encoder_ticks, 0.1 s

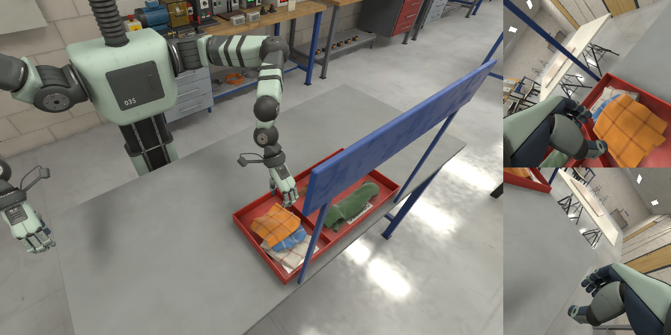R joints 162 37 -44 138 -21 17 -62, 348 -376 169, 0 0 -100, 100 4 0, 35, tips 13 16 105, 18 63 105, 3 63 105, -11 63 102. L joints 101 41 65 95 51 21 -38, 580 212 141, -4 -1 -100, -100 -3 4, 42, tips 13 -12 105, 17 -67 105, 3 -67 105, -11 -67 102. Torso joints 835. Base. Camera 927 -124 770, -57 39 -72, 57 82 -1
3888,2465,1544,3623,1807,2244,1348,35,13,16,105,18,63,105,3,63,105,-11,63,102,3202,2512,2791,3126,2630,2287,1617,42,13,-12,105,17,-67,105,3,-67,105,-11,-67,102,835,0,0,2048

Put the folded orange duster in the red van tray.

3889,2465,1543,3625,1806,2244,1347,35,13,15,105,17,63,105,3,63,106,-10,64,102,3209,2545,2784,3197,2634,2324,1642,53,13,-5,105,17,-74,105,3,-74,105,-11,-74,102,835,0,0,2048
